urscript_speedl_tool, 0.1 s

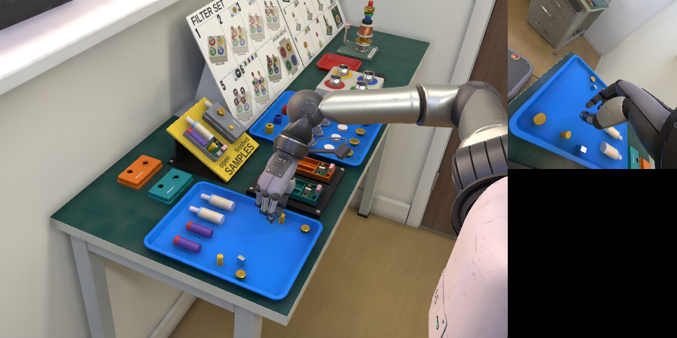R 76 643 720, 0 100 0, -56 0 -83, 1, tips 13 29 103, 13 50 104, 5 37 60, -8 34 54. Base. Camera 697, 3 60 80, 100 -6 0

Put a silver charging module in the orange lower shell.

speedl(in_tool([-0.008, 0.194, -0.004, 0.00, -0.04, 0.18]), a=5)
rq_move(237)
set_thumb([0.000, 0.000, 0.000])
set_index([0.000, 0.000, 0.000])
set_middle([0.000, 0.000, 0.000])
set_ring([0.000, 0.000, 0.000])
set_base([0.000, 0.000, 0.00])
